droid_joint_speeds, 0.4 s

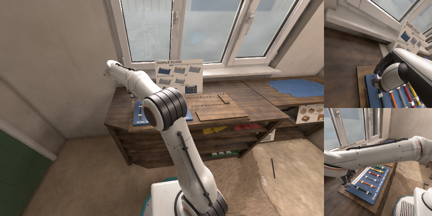R joints -31 31 68 -61 84 54, 712 257 88, -1 -2 -100, 79 -62 0, 18, tips 24 46 177, 30 84 178, 6 86 178, -14 57 94, -31 56 84. Torso joints 284. Base. Head -7 42. Camera 25 147 578, 74 -9 -67, -12 -99 0

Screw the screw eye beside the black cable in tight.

[0.23, -0.37, 0.54, 0.91, -1.18, -1.15, 0.87, 0.000, 0.000, 0.000, 0.000, 0.000, 0.000, 0.000, 0.000, 0.000, 0.000, 0.000, 0.000, 0.000, 0.000, 0.000, 0.000, 0.000, 0.000, 0.000, 0.00, 0.00]
